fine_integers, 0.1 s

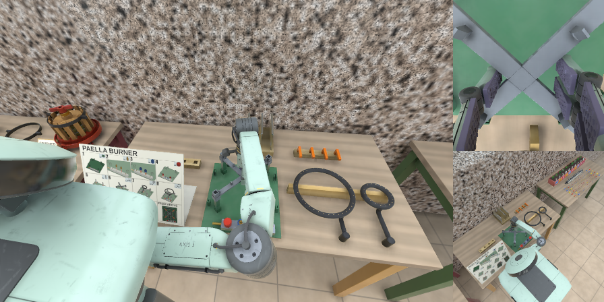R 570 -304 121, 1 0 -100, 100 3 1, 58. Base. Camera 62 -330 785, 68 13 -72, 15 -99 -3
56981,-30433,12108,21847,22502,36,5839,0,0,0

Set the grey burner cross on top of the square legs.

56981,-30433,11108,21820,22494,-1,4877,-16,-4,0
